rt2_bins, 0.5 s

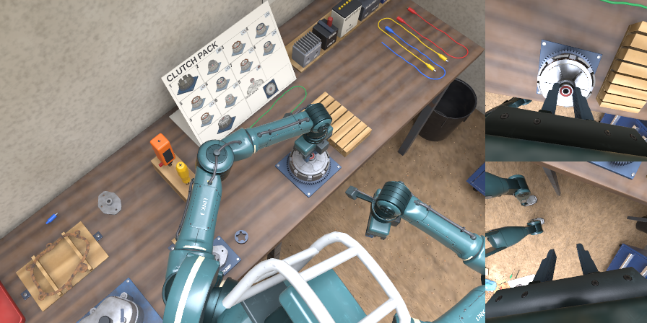R 384 -135 157, 2 1 -100, 100 0 2, 40. L 573 72 94, 0 -1 -100, 87 -50 1, 27. Base. Camera -56 35 1328, 40 16 -90, 30 -95 -4

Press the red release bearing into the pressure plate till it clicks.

0 128 128 128 128 128 128 162 128 128 132 128 128 128 255 128 128 128
